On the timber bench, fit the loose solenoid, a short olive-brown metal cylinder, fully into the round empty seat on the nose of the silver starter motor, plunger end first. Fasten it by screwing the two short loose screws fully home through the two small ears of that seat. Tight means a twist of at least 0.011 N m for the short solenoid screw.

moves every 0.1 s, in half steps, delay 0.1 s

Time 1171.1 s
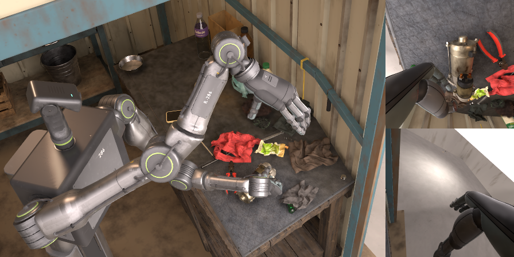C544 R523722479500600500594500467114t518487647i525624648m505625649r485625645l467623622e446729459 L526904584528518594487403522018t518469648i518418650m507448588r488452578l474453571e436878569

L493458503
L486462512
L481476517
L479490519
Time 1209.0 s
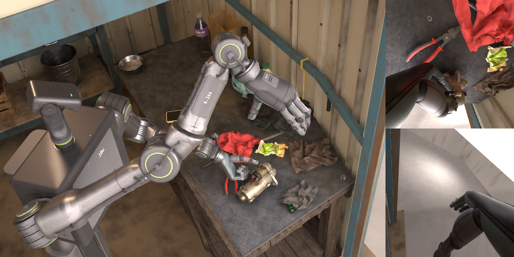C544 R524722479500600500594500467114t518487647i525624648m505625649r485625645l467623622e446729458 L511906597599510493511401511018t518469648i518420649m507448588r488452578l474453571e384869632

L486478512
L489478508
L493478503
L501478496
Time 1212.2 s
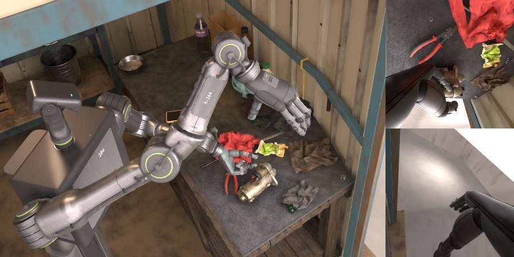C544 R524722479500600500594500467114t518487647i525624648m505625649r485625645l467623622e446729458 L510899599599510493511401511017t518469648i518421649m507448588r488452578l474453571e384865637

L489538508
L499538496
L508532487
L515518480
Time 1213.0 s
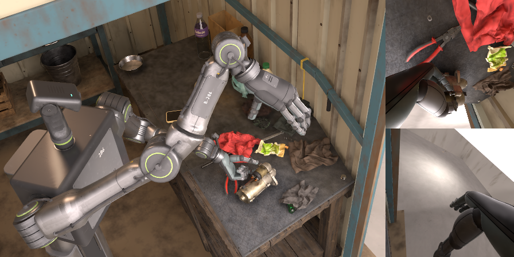C544 R524722479500600500594500467114t518487647i525624648m505625649r485625645l467623622e446729458 L511906597599510493511401511017t518469648i518420649m507448588r488452578l474453571e384869632

L486478510
L489478508
L493478503
L500478498
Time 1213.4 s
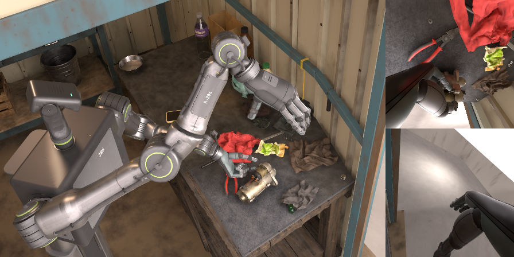C544 R523722479500600500594500467114t518487647i525624648m505625649r485625645l467623622e446729458 L510903599599510493511401511019t518469648i518418649m507448588r488452578l474453571e383867636

L505476491
L510474487i499506499
L510474485i500508499
L505480493i500508499
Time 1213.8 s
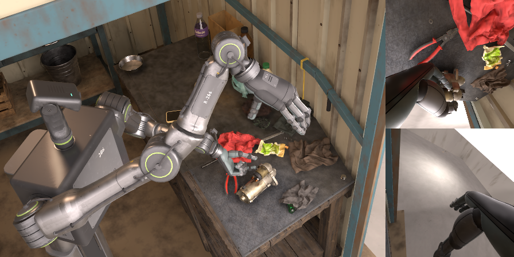C544 R523722479500600500594500467114t518487647i525624648m505625649r485625645l467623622e446729458 L511900598599510492511401510018t518469648i518418649m507448588r488452578l474453571e386866636

L493490503i500501500
L484504514i500499500
L479518519
L481532515i500499500
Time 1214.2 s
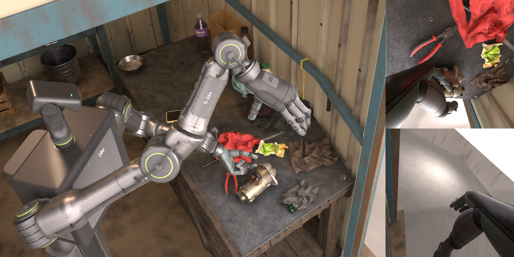C544 R524722479500600500594500467114t518487647i525624648m505625649r485625645l467623622e446729458 L510899599599510493511401511017t518469648i518420649m507448588r488452578l474453571e384865638

L487538508
L499538496
L508532487
L515518480
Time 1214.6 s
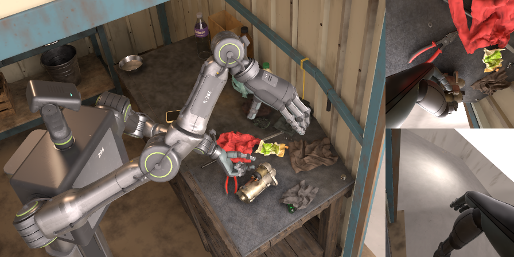C544 R523722479500600500594500467114t518487647i525624648m505625649r485625645l467623622e446729458 L509905600599510493511401511017t518469648i518420649m507448588r488452578l474453571e382867634

L515504480
L508488489
L498478498
L491476507
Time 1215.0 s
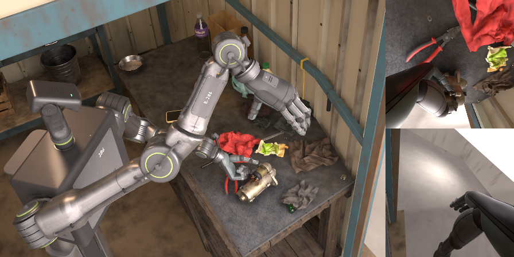C544 R524722479500600500594500467114t518487647i525624648m505625649r485625645l467623622e446729458 L511906598599510493511401511017t518469648i518420649m507448588r488452578l474453571e384869632

L486478510
L489480508
L493478503
L501478496
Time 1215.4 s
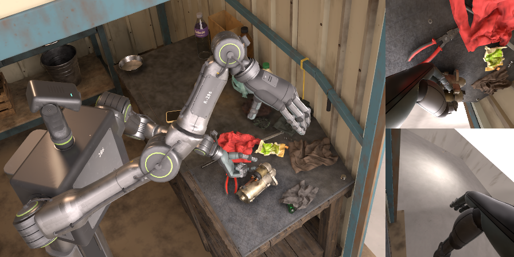C544 R523722479500600500594500467114t518487647i525624648m505625649r485625645l467623622e446729458 L510903599599510493511401511018t518469648i518418649m507448588r488452578l474453571e383867636

L505474491
L510474485i500505499
L510476485i500507499
L505482493
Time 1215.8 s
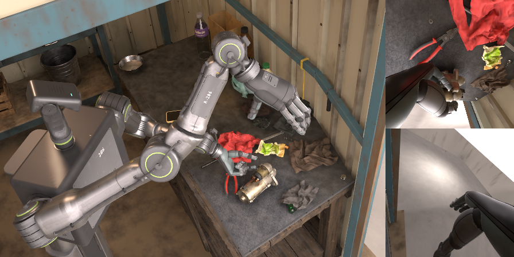C544 R523722479500600500594500467114t518487647i525624648m505625649r485625645l467623622e446729458 L511900598599510492511401510018t518469648i518419649m507448588r488452578l474453571e386866636

L493490505i500501500
L484504514i500499500
L479518519
L481532515
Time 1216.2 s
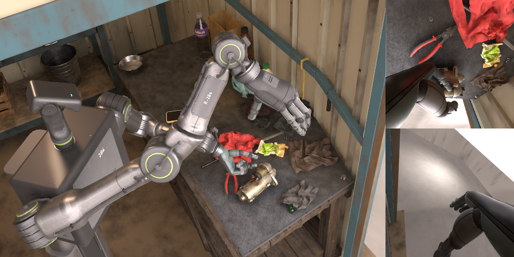C544 R524722479500600500594500467114t518487647i525624648m505625649r485625645l467623622e446729458 L510899599599510493511401511017t518469648i518420649m507448588r488452578l474453571e384865638

L486536510
L491528503
hold
hold
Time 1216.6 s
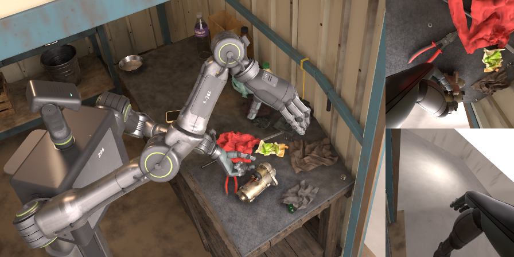C544 R523722479500600500594500467114t518487647i525624648m505625649r485625645l467623622e446729458 L509905601599510493511401511017t518469648i518420649m507448588r488452578l474453571e382866636

hold
hold
L505508493
L510516485
L517512480
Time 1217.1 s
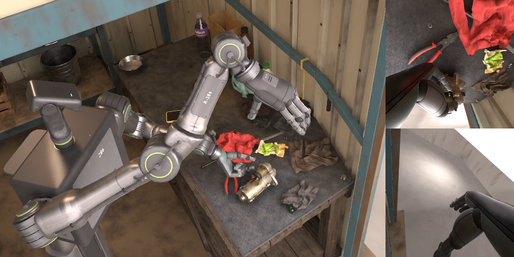C544 R523722479500600500594500467114t518487647i525624648m505625649r485625645l467623622e446729458 L509906600599510492511401511017t518469648i518420649m507448588r488452578l474453571e382867634

L515502480
L508488487
L498478498
L491476507
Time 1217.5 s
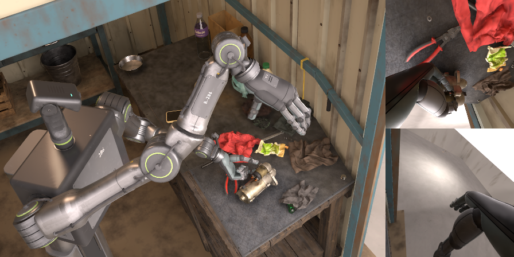C544 R524722479500600500594500467114t518487647i525624648m505625649r485625645l467623622e446729458 L512906598599510493511401511017t518469648i518420649m507448588r488452578l474453571e384869632

L486478510
L489480508
L493478503
L500478498i499501500
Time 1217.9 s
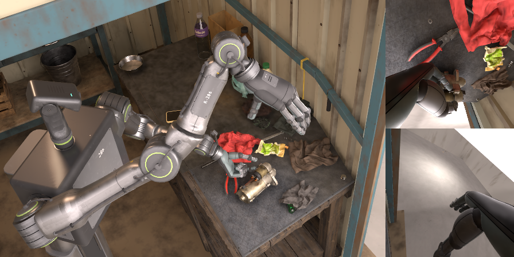C544 R523722479500600500594500467114t518487647i525624648m505625649r485625645l467623622e446729458 L510903599599510493511401511018t518469648i518418649m507448588r488452578l474453571e383866636

L505474491
L510474485i499505500
L512476486i500506499
L505484493
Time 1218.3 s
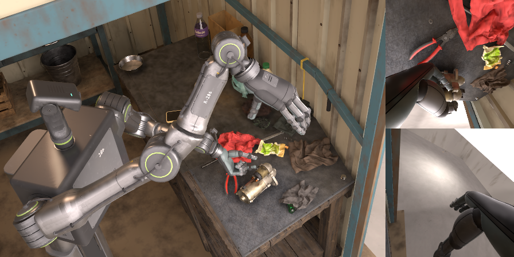C544 R523722479500600500594500467114t518487647i525624648m505625649r485625645l467623622e446729458 L511900598599510492511401510018t518469648i517419650m507448588r488452578l474453571e386866636

L493490503i500500499
L484504514i500499500
L479516519
L481530517
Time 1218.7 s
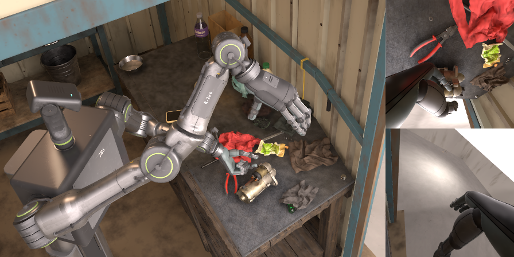C544 R524722479500600500594500467114t518487647i525624648m505625649r485625645l467623622e446729458 L511899599599510493511401511017t518469648i518420649m507448588r488452578l474453571e384865638

L487538508
L499540496
L508534485
L515518480
